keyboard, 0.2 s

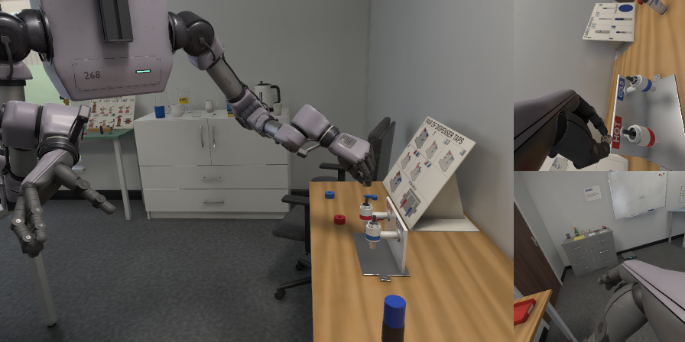R -287 236 530, 64 67 -38, -53 2 -85, 96, tips 15 -12 123, 26 105 124, 5 106 125, -16 106 122, -40 102 103. L 276 346 976, 48 86 17, -58 16 80, 2, tips 14 -34 124, 21 -59 126, 5 -44 66, -12 -41 59, -27 -39 54. Base. Camera 525, -1 30 95, 100 5 0

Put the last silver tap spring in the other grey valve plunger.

L> f6 s13 e2 x2
